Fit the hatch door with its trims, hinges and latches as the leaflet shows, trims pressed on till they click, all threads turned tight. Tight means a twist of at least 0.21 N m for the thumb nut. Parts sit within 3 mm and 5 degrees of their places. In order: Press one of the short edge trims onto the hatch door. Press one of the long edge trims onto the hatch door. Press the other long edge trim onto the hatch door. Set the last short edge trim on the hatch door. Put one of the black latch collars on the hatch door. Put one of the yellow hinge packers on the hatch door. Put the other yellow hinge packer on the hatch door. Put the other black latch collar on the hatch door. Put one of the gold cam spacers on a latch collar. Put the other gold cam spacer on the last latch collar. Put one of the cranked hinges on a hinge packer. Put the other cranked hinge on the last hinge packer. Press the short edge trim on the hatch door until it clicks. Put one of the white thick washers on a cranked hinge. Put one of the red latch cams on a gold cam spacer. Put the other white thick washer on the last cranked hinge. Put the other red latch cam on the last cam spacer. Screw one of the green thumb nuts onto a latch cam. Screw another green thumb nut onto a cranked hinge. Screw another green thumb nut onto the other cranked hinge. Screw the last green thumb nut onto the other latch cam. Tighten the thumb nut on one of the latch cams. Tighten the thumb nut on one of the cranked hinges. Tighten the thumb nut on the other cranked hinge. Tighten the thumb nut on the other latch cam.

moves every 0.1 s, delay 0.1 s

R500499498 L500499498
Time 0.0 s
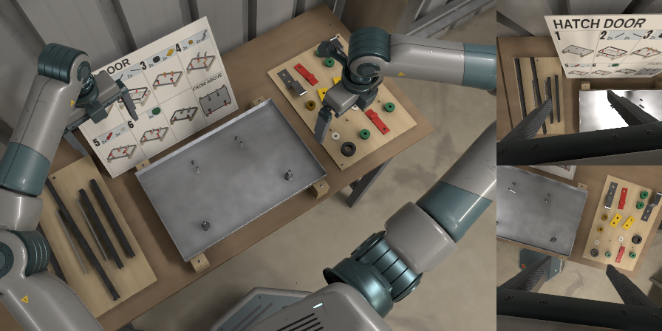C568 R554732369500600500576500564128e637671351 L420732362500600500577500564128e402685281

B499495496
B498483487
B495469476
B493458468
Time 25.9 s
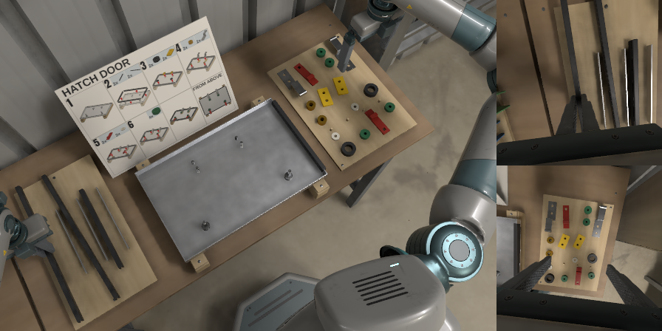C568 R577747426500600500585500553128e646700381 L373782306500600501583500556011e384711221

L554468543500476500500
L561477548500474500500e503489551
L563482550500472500500
L564486550500471499500
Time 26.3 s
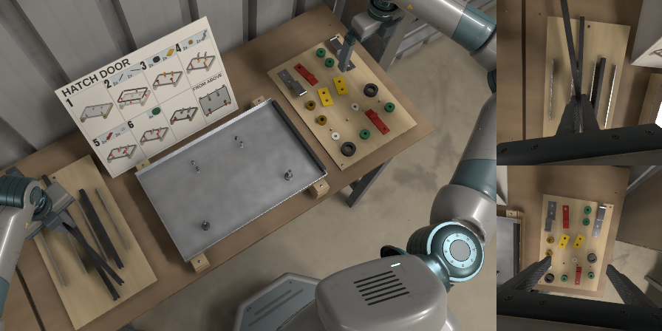C568 R577748426500600500585500553128e646700381 L390774320499600500565500576011e385708232

L565489550500471499500
L565491550501471499500
L565492550501471500500
L564493551501471500500e524495566
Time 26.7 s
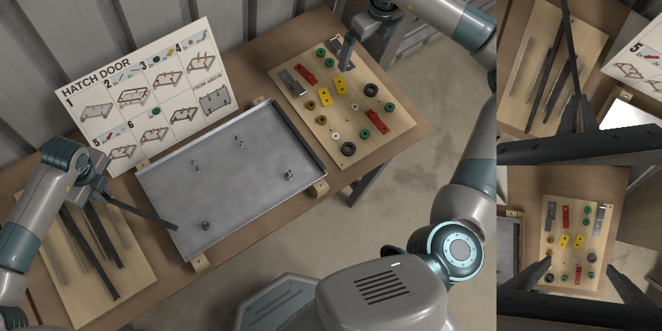C568 R577748426500600500585500553128e646700381 L412770337500600500535500594011e388706253

L564495551500471500500e529493567
L564497551501471499500
L565498550501471499500
L564499550501471500500
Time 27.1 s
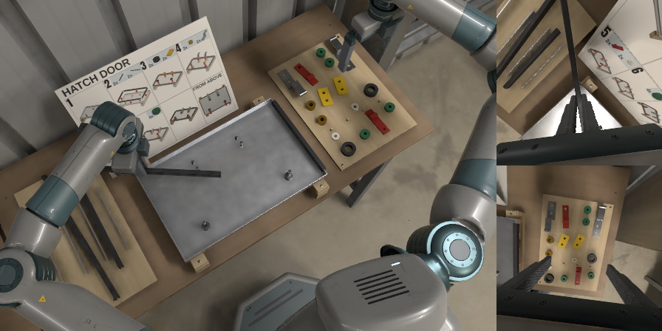C568 R577748426500600500585500553128e646700381 L434769356500600500501500600011e398704275

L564501550501471500500
L562503549501472500500
L557505545501474500500
L550507539501477500500
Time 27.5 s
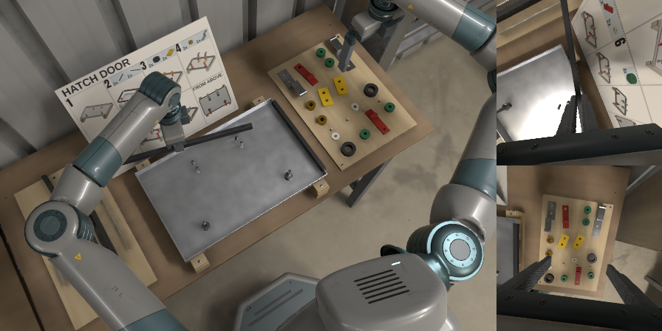C568 R577748426500600500585500553128e646700381 L457770373500600499467501594011e413703297

L538510529501482500500
L527512520501488500500
L514509510501493500500
L506504504
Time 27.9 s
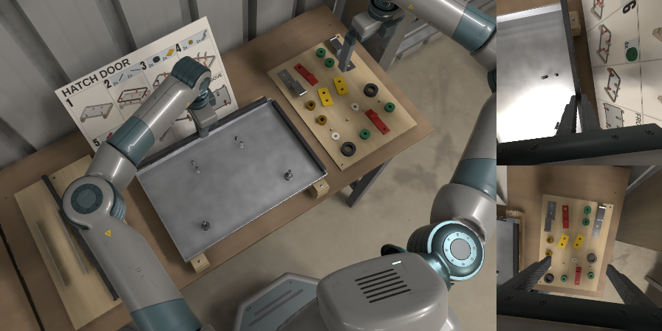C568 R577748426500600500585500553128e646700381 L470774384500600499447500585011e428706310

L501500500
hold
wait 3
L498499498
hold
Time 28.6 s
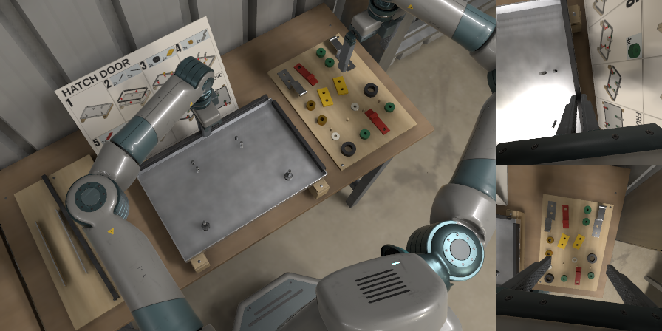C568 R577748426500600500585500553128e646700381 L471774384500600500447500585011e428706310

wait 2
L500498498
hold
L500499498
L500502498
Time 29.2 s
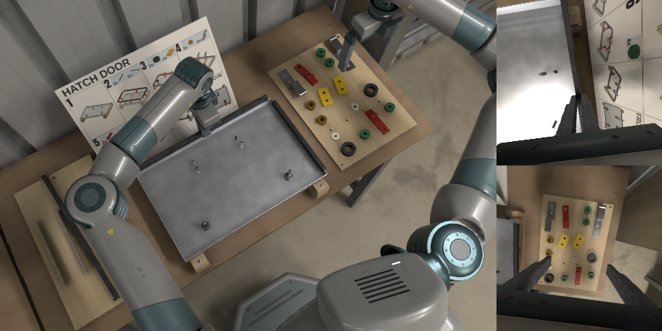C568 R577748426500600500585500553128e646700381 L470774384500600500447500585011e428706310

L500505498
L499507498
L499508499
L500508499
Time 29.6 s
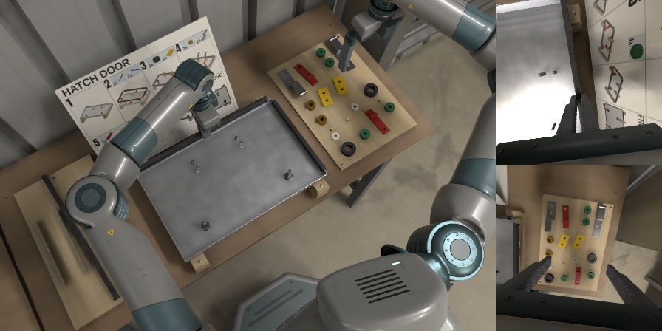C568 R577748426500600500585500553128e646700381 L470776384500600500447500585011e427707310

L500508499
L500509498
L500509498
L499511498
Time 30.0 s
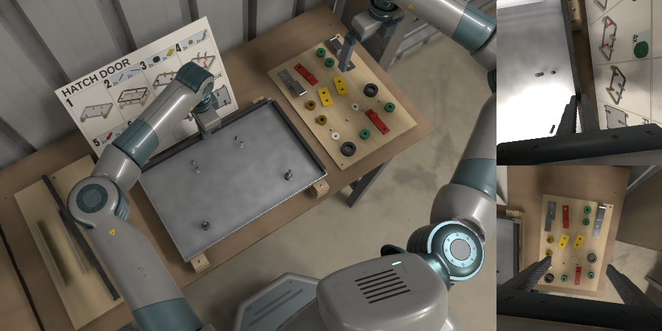C568 R577748426500600500585500553128e646700381 L470779384500600500447500585011e428709310

L499514498
L499515498
hold
hold
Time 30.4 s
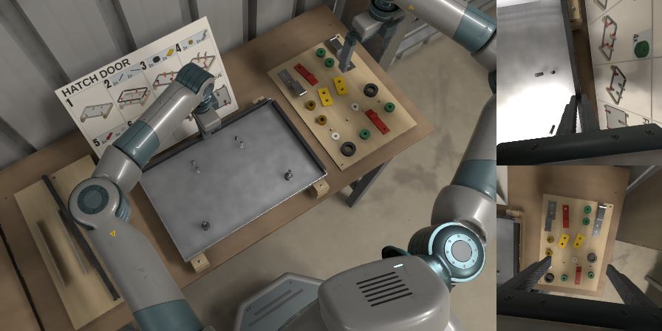C568 R577747426500600500585500553128e646700381 L471779384500600501447499585011e428709310

L499508498
L499503498
L499500498
L499497498500500500500
L499496498
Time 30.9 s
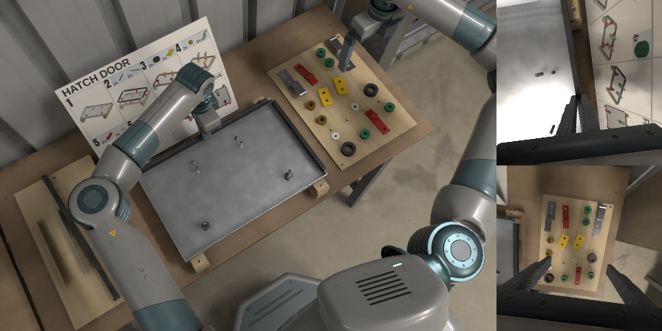C568 R577748426500600500585500553128e646701381 L471779384500600500447500585011e428709310

hold
hold
L499496498500500500515
hold
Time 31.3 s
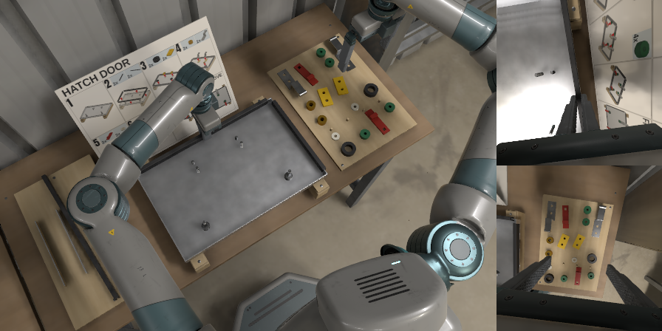C568 R577748427500600500585500553128e646700381 L471779384500600500447500585011e427709310

hold
hold
hold
hold
hold
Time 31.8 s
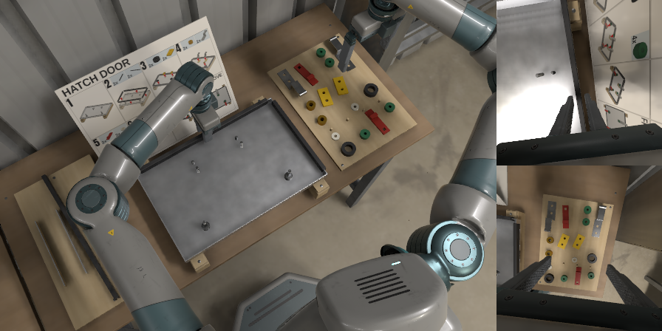C568 R577748426500600500585500553128e646700381 L470778384500600500447500585026e427709310

L498485496500501500500
L494470491500504500500
L482461477501511500500
L470463461500519500500
L459473447500525500500
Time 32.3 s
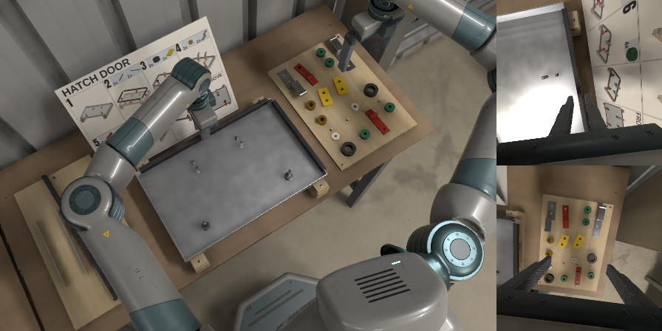C568 R577748427500600499585500553128e646700381 L467769380499600501453499588026e421703304

L454481441499528500500
L451490438499530500500
L451495438499530500500e456499441
L451500437499530500500e459503438
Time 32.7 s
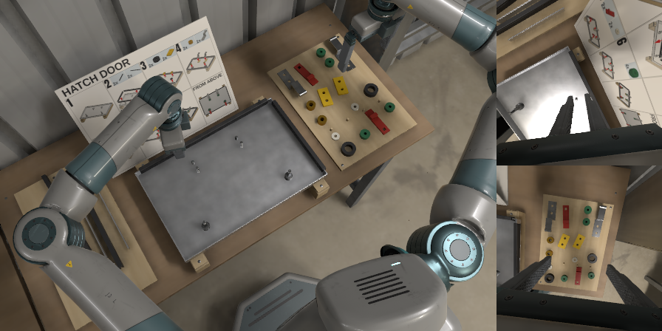C568 R577747426500600500585500553128e646700381 L453763363499600501481499598026e408701291

L451502437499531500500e462504434
L450505436499531500500e467506433
L450507436499531500500
L451509437499530500500
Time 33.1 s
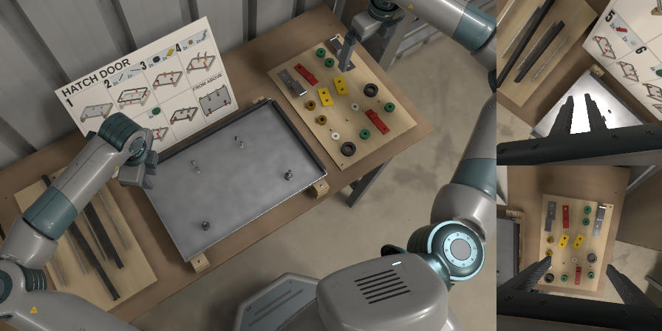C568 R577748426500600499585500553128e646700381 L436764342500600501518499598026e394701267

L452510438499530500500
L452511438499530500500
L452512439499530500500
L455513443499528501500
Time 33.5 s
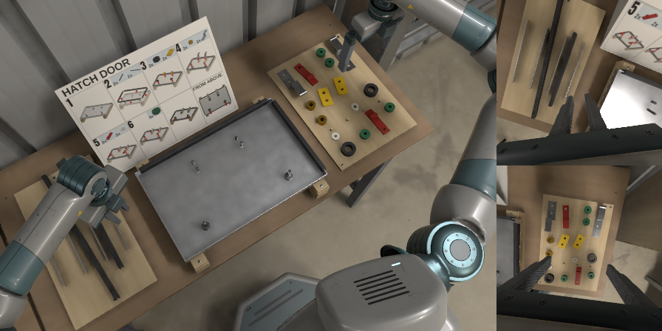C568 R577748426500600500585500553128e646700381 L419767321500600501552499586026e386705242

L460514448499525501500e498506441
L468514458499520501500e500505454
L476514468499516500500e501504466
L485510481
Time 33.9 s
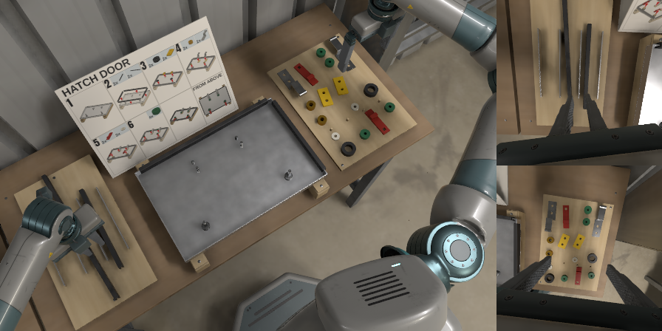C568 R577747426500600500585500553128e646700381 L403773301500600501577500564026e385708217

hold
hold
L500499499500501501500
L501499499
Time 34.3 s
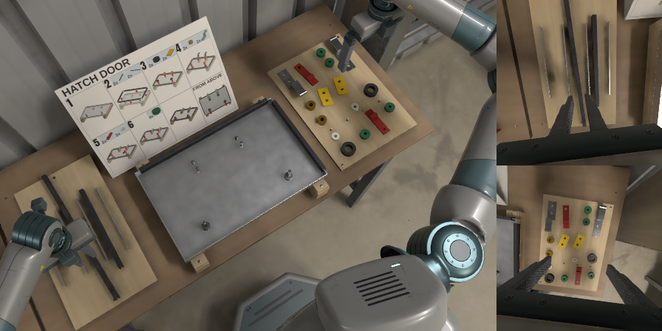C568 R577748426500600500585500553128e646700381 L400775298500600500580500560026e385709214

hold
L500499500
L494500507
L488501516
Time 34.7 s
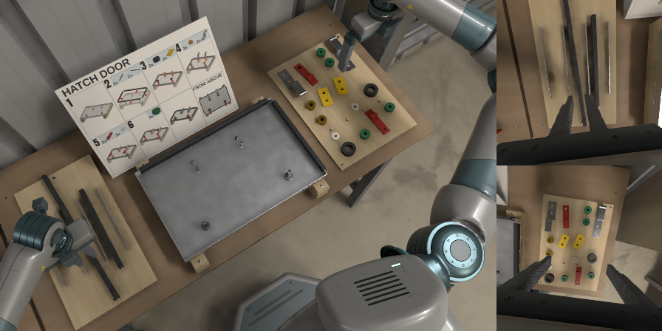C568 R577747426500600500585500553128e646700381 L400775298500600500581500559026e385709215

L482504524
L480506528
L479509529
L480512528
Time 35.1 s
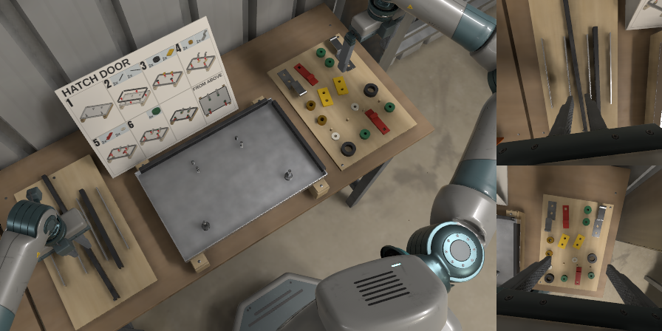C568 R577748426500600500585500553128e646700381 L395776305500600500581500559026e384709221

L482517524
L485520519
L490522512
L495521506e501507509
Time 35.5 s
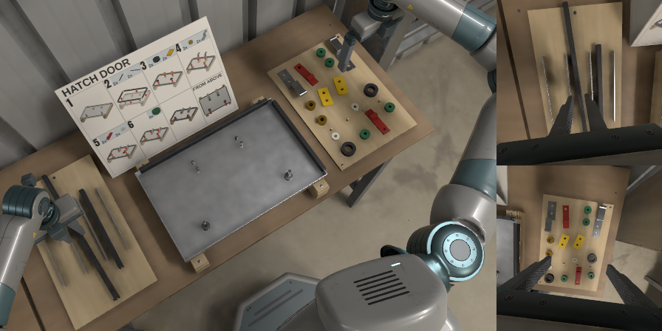C568 R577748426500600500585500553128e646700381 L389782314500600500581500559026e384712229

L498517502e500504505
Re498501501 L500512500
L501507499
hold
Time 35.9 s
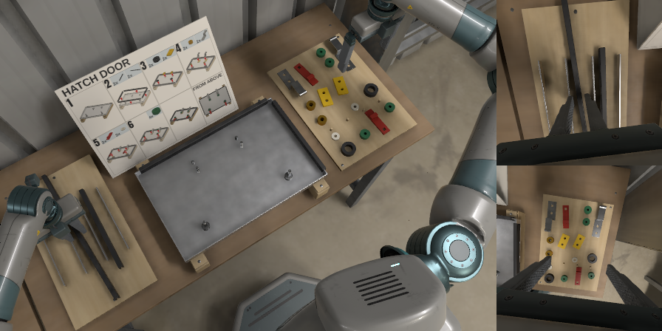C568 R577748426500600500585500553128e646700381 L387789316500600500581500559026e385713231

hold
L500500499500500500474
hold
hold
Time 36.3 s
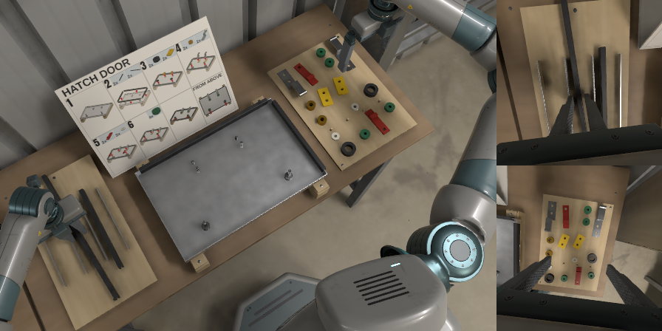C568 R577748426500600500585500553128e646700381 L387789316500600500581500559011e385713231

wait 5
L501499499
hold
hold
L508485500500497500500
L517471501500494500500
L534459503501488500500
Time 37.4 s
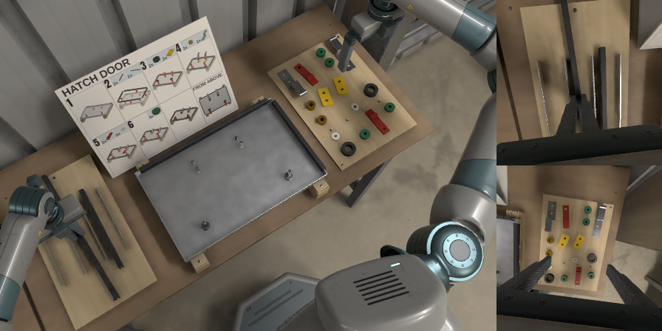C568 R577748426500600500585500553128e646700381 L388788316500600500580500559011e385713231

L550457503500483499500
L564460504500478499500
L571466505500475499500
L575472505500473499500
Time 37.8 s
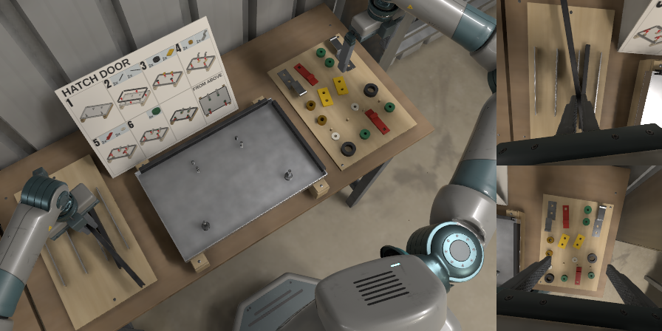C568 R577747426500600500585500553128e646700381 L406773318499600501565500576011e385707236

L577476505500473499500
L579480505499472499500
L579482505499472499500e512487551
L580485505500472499500e516486555
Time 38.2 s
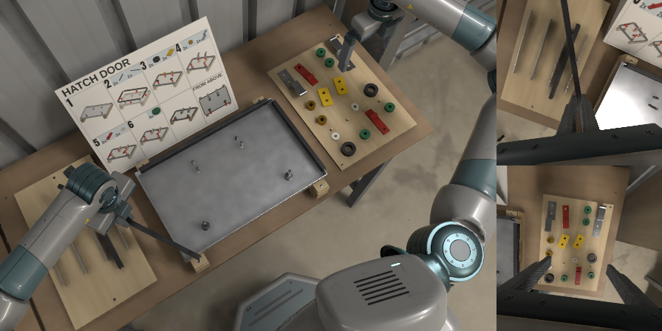C568 R577748426500600500585500553128e646700381 L429766320499600501541500591011e387704246

L580487505500472499500e520485558
L581491505500472499500e525486562
L581493505500471499500e531485565
L581497505500471499500
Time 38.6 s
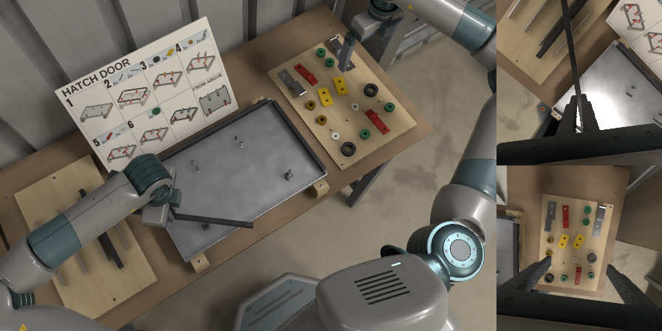C568 R577748426500600500585500553128e646700381 L460761322499600500504500600011e396697272

L581499505500471499500
L579504505500472499500
L577510505501473499500
L568517504501476499500
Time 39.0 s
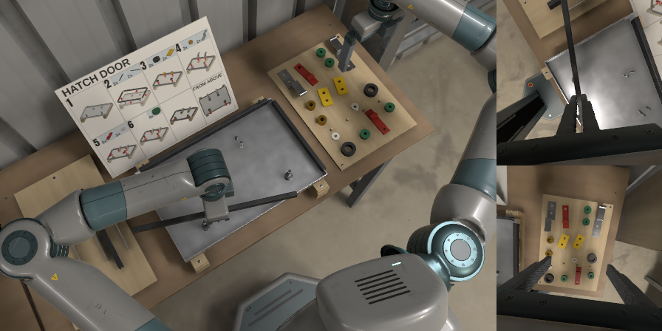C568 R577748426500600500585500553128e646700381 L488761324499600500469500595011e412694295

L556522503501480499500
L538525501500486499500e530513529
L522525500500491499500
L510517499
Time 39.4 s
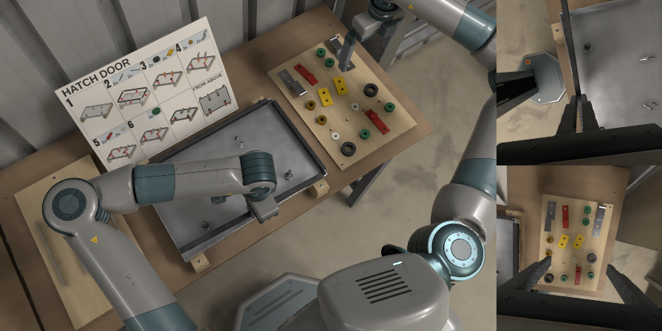C568 R577748426500600500585500553128e646700381 L506769326499600500449500586011e425697307

hold
hold
L500500499
hold
hold
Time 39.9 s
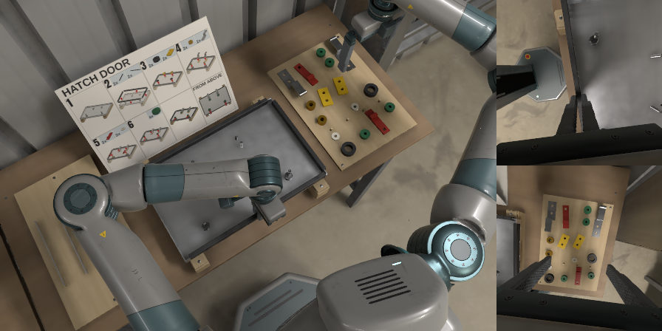C568 R577748426500600500585500553128e646700381 L508773326500600500447500585011e425699308

L499502499
L499505499
L499507498
L499508499
